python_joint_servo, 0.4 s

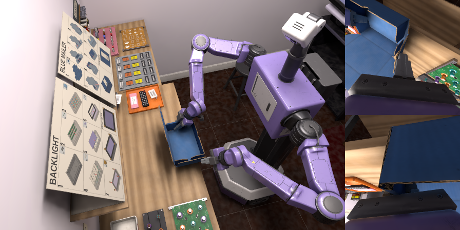R joints 103 30 57 110 -106 -76 115, 539 -111 26, 55 -10 -83, 0 99 -12, 18. L joints 91 79 83 137 -98 -56 88, 466 180 133, 53 -39 -75, 0 89 -46, 0. Torso joints 723. Base. Camera 661 615 1184, -8 -57 -82, -97 23 -6
right.servo_j([1.789, 0.522, 0.988, 1.928, -1.842, -1.334, 2.000])
right.gripper.move(0.018)
left.servo_j([1.597, 1.386, 1.441, 2.385, -1.707, -0.980, 1.540])
left.gripper.move(0.000)
torso.move(0.723)
base.move(0.000, 0.000, 0.000)

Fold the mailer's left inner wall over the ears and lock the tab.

right.servo_j([1.778, 0.510, 0.976, 1.926, -1.875, -1.352, 2.025])
right.gripper.move(0.012)
left.servo_j([1.583, 1.127, 1.469, 2.140, -1.759, -0.962, 1.594])
left.gripper.move(0.033)
